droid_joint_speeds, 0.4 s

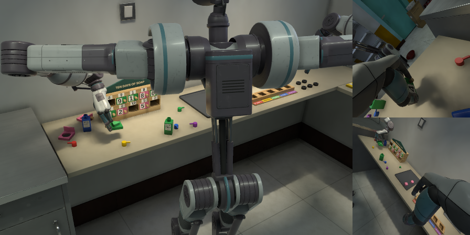R joints 87 116 -72 125 123 -56 -47, 386 -512 325, -1 0 -100, 67 74 0, 44, tips 21 13 153, 21 102 155, 9 54 93. L joints 107 80 -117 114 113 -83 -144, 395 412 79, 5 -22 -97, 97 24 0, 31, tips 22 -23 153, 22 -92 154, 9 -55 78. Torso joints 509. Camera -1004 349 897, 85 -16 -49, -18 -98 2

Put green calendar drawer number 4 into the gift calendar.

[0.00, 0.00, 0.00, 0.00, 0.00, 0.00, 0.00, 0.63, 0.000, 0.000, 0.000, 0.000, 0.000, 0.000, 0.000, 0.000, 0.000, 0.03, 0.26, 0.05, 0.11, 0.22, 0.57, 0.85, 0.87, 0.000, 0.000, 0.000, 0.000, 0.000, 0.000, 0.000, 0.000, 0.000, 0.001]
